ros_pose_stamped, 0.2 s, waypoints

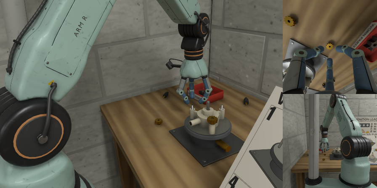R 416 270 64, 0 0 -100, 97 23 0, 38, tips 0 -26 146, 24 13 147, -23 13 146. Base. Camera 119 -375 421, 16 89 -42, 97 -21 -9
pose: {position: {x: 0.4163, y: 0.2701, z: 0.0638}, orientation: {x: 0.621, y: 0.784, z: 0.001, w: 0.002}}
gripper: {position: 0.0376}
thumb: {thumb_x: 0.0000, thumb_y: -0.0265, thumb_z: 0.1461}
index: {index_x: 0.0237, index_y: 0.0132, index_z: 0.1465}
middle: {middle_x: -0.0234, middle_y: 0.0130, middle_z: 0.1463}
base: {forward: 0.0000, left: 0.0000, turn_left: 0.000}

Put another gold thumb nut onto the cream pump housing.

pose: {position: {x: 0.4158, y: 0.2696, z: 0.0641}, orientation: {x: 0.622, y: 0.783, z: -0.001, w: 0.002}}
gripper: {position: 0.0375}
thumb: {thumb_x: 0.0000, thumb_y: -0.0270, thumb_z: 0.1462}
index: {index_x: 0.0236, index_y: 0.0132, index_z: 0.1466}
middle: {middle_x: -0.0236, middle_y: 0.0130, middle_z: 0.1462}
base: {forward: -0.0002, left: -0.0001, turn_left: 0.000}
